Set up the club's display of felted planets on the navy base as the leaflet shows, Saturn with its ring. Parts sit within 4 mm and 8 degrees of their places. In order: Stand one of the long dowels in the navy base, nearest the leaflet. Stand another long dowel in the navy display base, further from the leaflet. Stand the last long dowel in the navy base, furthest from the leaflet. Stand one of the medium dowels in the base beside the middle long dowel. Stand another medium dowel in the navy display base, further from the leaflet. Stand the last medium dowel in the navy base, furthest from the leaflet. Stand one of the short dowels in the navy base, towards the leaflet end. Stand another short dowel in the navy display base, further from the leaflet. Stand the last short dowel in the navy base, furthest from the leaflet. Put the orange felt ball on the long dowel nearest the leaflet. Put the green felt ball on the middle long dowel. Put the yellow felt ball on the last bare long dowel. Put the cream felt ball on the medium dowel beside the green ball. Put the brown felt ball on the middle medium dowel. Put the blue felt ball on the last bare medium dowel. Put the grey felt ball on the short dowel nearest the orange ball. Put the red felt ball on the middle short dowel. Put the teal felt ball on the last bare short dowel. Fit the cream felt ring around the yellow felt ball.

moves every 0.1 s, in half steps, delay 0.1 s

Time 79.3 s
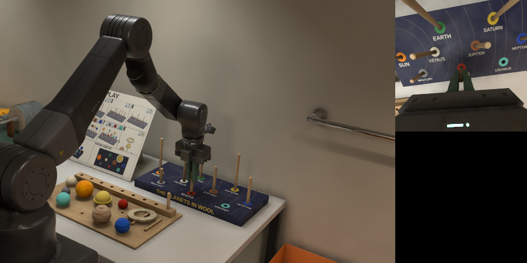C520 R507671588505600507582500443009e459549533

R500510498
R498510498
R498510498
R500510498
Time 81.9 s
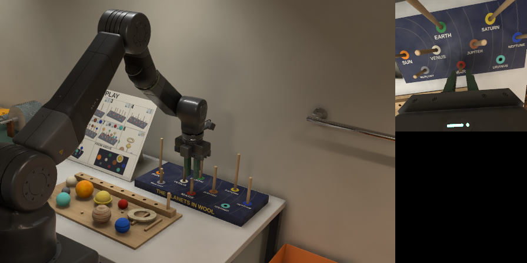C520 R505663584505600507582500443022e456540527

R451478417500496500500
R451488415500496500500
R453494423500496502500
R461506439
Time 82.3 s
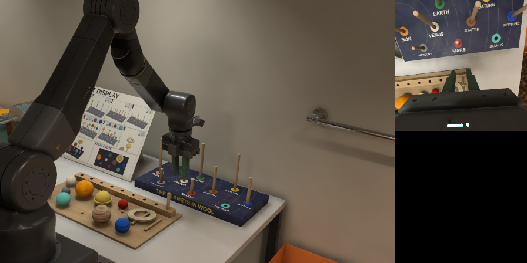C520 R496659569505600508583500445025e451531519

R473518456500498500500
R486524476
R494520488
R498512496
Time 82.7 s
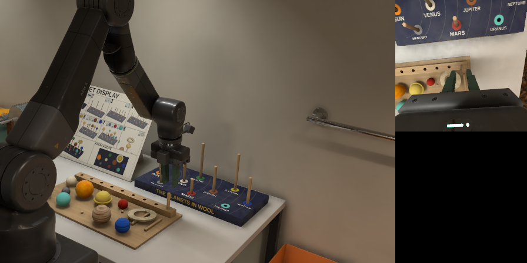C520 R490662560505600508584500446025e450528517

hold
hold
R498514498
R498532498
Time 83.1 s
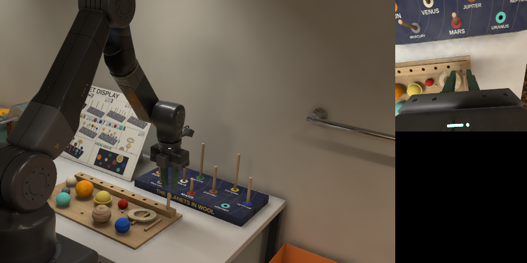C520 R490664559505600508584500446025e450529518

R498546500
R498550500
R498542498500500500500
R498528498
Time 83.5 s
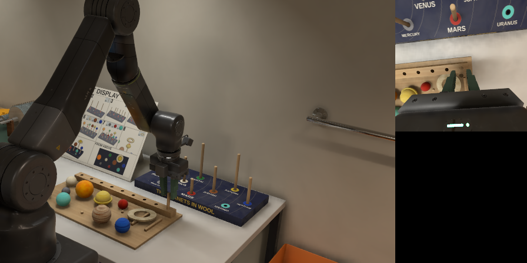C520 R490674559504600508584500446025e453536524

R500512498
hold
hold
R498498498500500500475
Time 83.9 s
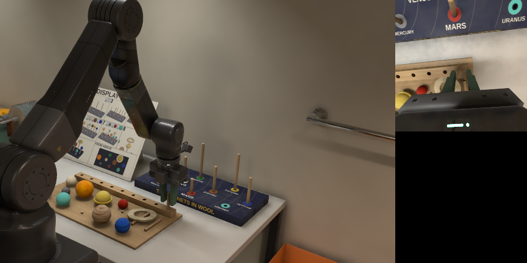C520 R490676559504600508584500446025e454537525

hold
hold
R500498500
hold
hold
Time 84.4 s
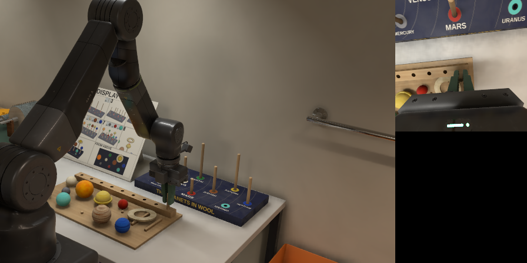C520 R490676559504600507584500446009e454537525

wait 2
R500488498
R500472498
R498454498
R504442500
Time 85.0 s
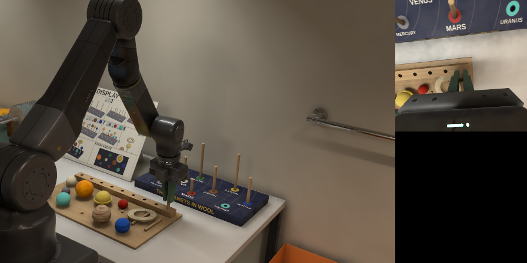C520 R490674559504600507584500446009e453535524

R530442506
R562454513
R584476519
R596492523
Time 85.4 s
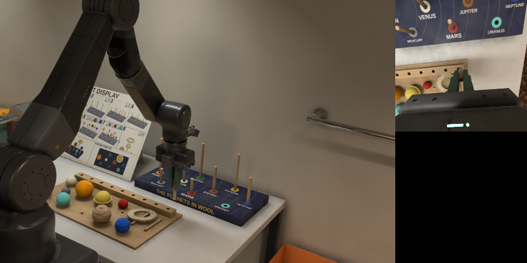C520 R496663561504600508584500446009e453530518

R598500525
R598500525
R594502523
R588506519
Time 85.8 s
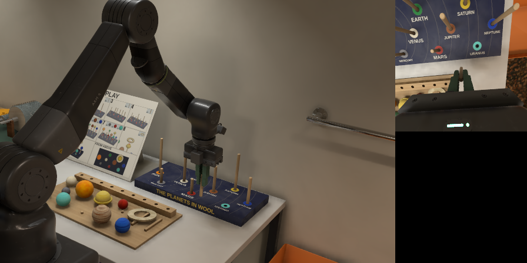C520 R517662567504600507584501446009e464538520

R572514515
R552524513
R530526508
R512522504
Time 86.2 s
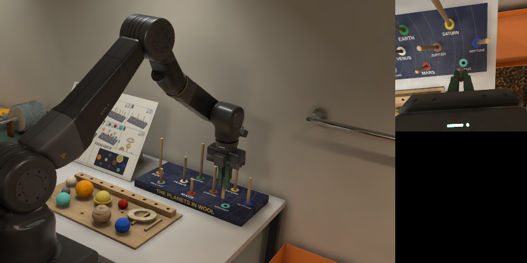C520 R533665570504600507584501446009e474548522

R502512500
hold
hold
hold
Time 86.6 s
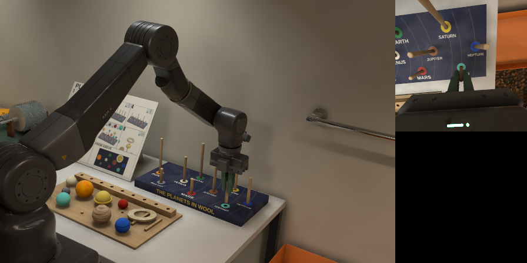C520 R535669571504600508584500446009e475550524

R498500498
R498504498
R498508498
R498510498
R498512498
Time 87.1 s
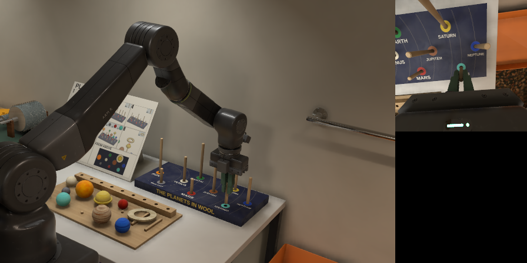C520 R535670571504600508584500446009e475551524

R498512498
R498510498
R498510500
R498510500
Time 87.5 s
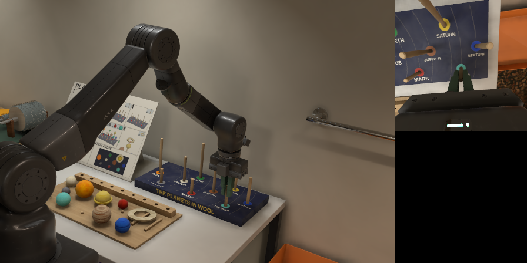C520 R535673571504600507584500446009e476552525

R498510500
R498508498
R498510498
R498510498
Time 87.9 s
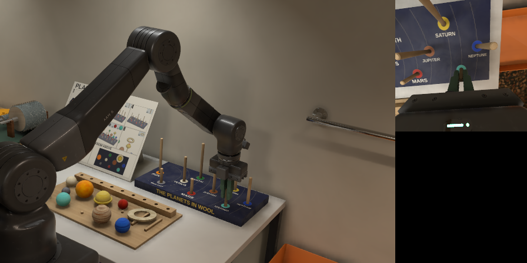C520 R534675571504600508584500446009e477554525

R500508500
hold
R498500498
hold
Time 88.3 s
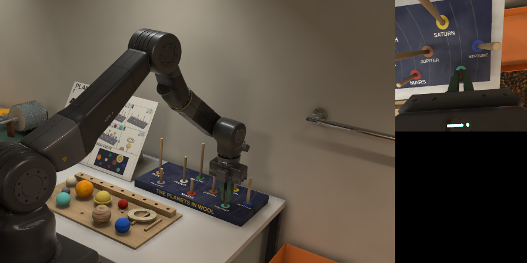C520 R535677571504600507584500446009e477555526

hold
R498498500500500500513
hold
hold
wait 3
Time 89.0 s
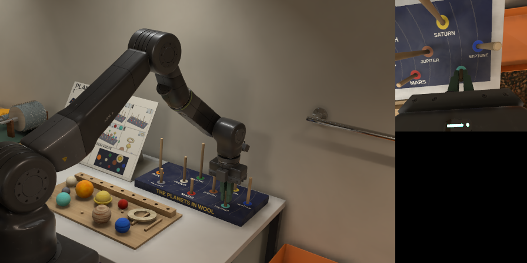C520 R534677571504600507584500446017e477555526

hold
hold
R500494498
R500482498
R498464498
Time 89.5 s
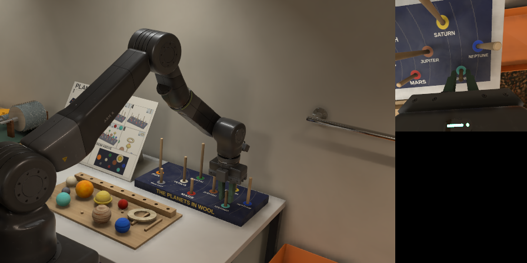C520 R535676571504600507584500446022e477554525

R496442498
R480434500500500500540
R442446503500498500540
R408466507500496500540
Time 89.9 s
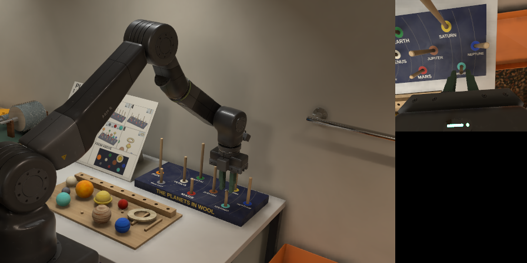C520 R533666571504600508584500446022e474548523

R392480508500496500540
R388490508500496500534
R388496508500494500500
R388498508500492500500
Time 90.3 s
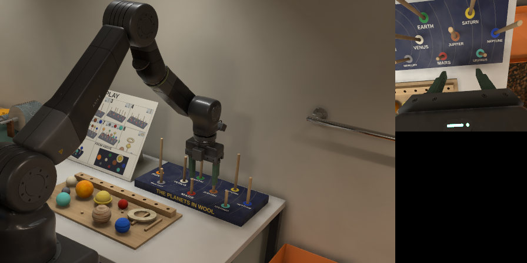C520 R512662572504600508586500449072e461538522

R388498506500492500500
R386500506500494500500
R386500508500492502500
R388500508500492502500
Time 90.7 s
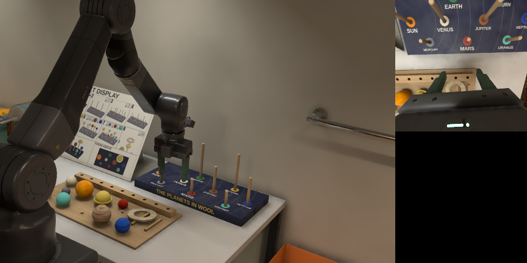C520 R488662574505600508588500453072e448532523

R390498506500492500500
R388498506500492500500
R388498508500492502500
R388500506500492502500
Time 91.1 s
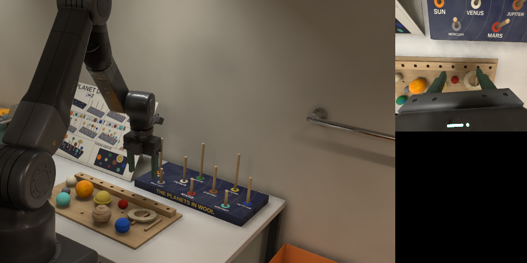C520 R462662576504600508591500459072e431528523

R390500506500494500500
R390502506500494500500
R394506506
R402510505500496502500
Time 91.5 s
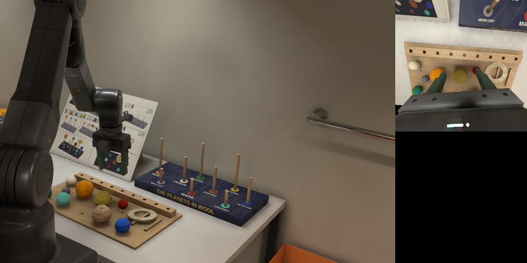C520 R441662577504600508593499463072e420527523

R418516503
R438520501
R462522501
R482518498
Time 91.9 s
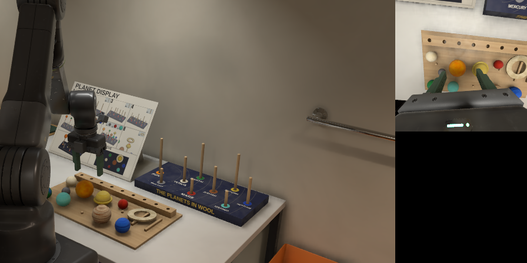C520 R423665578504600508594499465072e410529525

R494508498
hold
hold
hold
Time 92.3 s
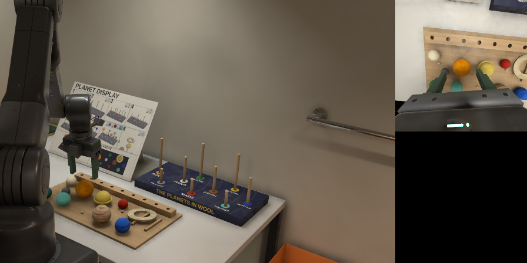C520 R420668578503600508594500465072e408530526

hold
R502498498
R504498498
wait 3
R500518496
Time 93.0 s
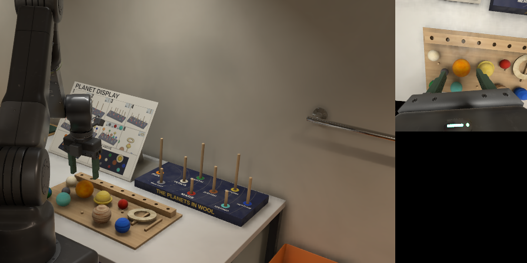C520 R421668578503600508594500465072e409530527

R500538496
R500554496
R502558498
R502550498
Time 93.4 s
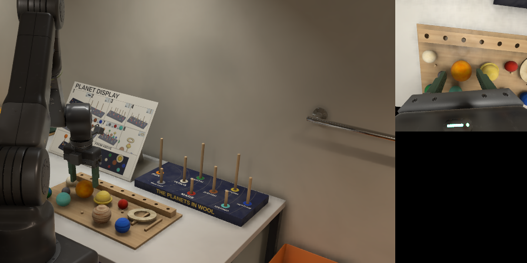C520 R421677578503600508594500465072e408535531

R500532496
R500514496
hold
hold
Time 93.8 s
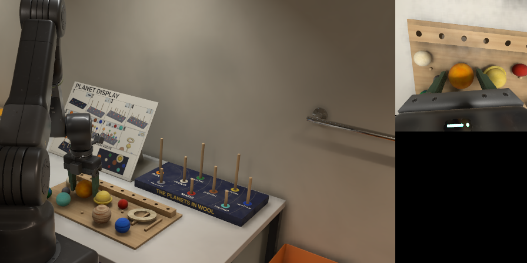C520 R421683578503600508594500465072e407540536

R500498498500500500480
hold
hold
hold
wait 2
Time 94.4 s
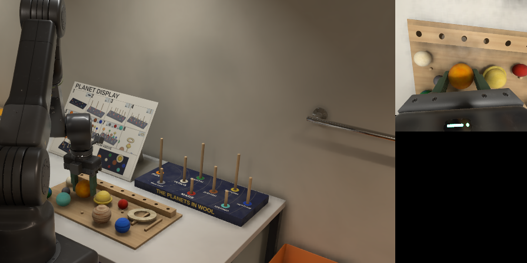C520 R421683578503600508594500465055e407541536

hold
hold
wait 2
R502486498
R504472498
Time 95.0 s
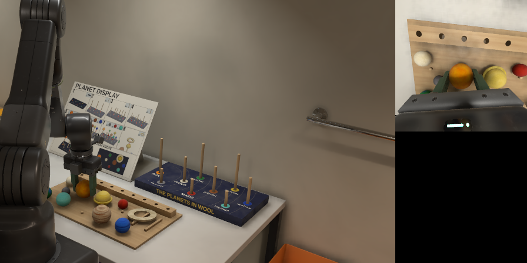C520 R421683578503600508594500465053e407541536

R512454506502498500500
R524444518
R544440533500494500500
R563440547500490500500
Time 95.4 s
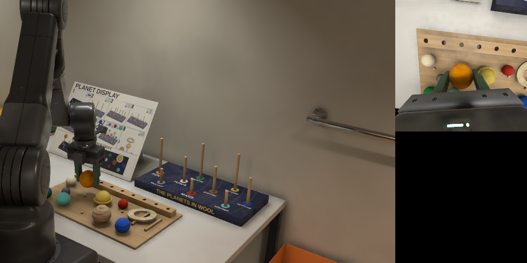C520 R424673581503600508594500466053e410535532

R573442555500488500500
R575444557500486500500
R575446557500482500500
R575446557500482500500
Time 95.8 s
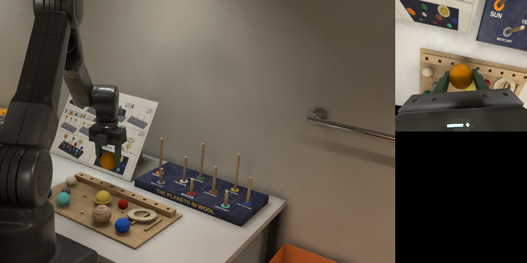C520 R441660595502600508597500477053e421533530

R577446557500482500500
R577446557500482498500
R577446557502484498500
R575448557502486500500
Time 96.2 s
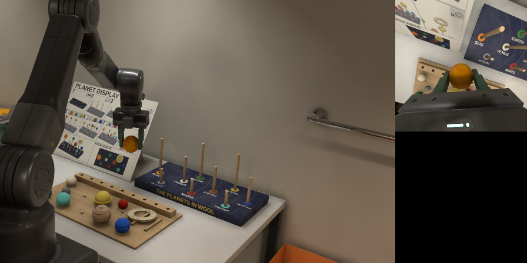C520 R455650606501600508599500489053e428535531

R573452557500486500500
R571456555500488500500
R563468547
R553482539502496500500
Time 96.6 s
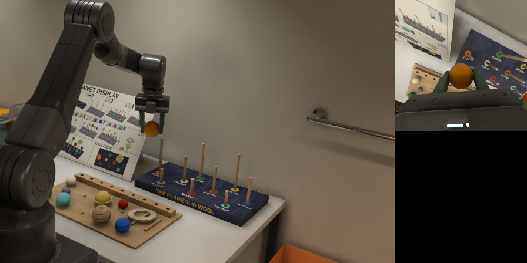C520 R471641618500600508600500498053e436541536

R536500525
R520512514
hold
hold
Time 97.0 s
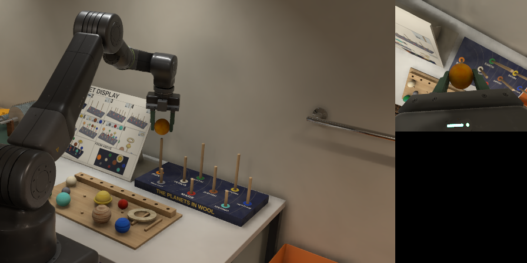C520 R477641623500600509600500500053e440548540

hold
hold
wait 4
R498498498
hold
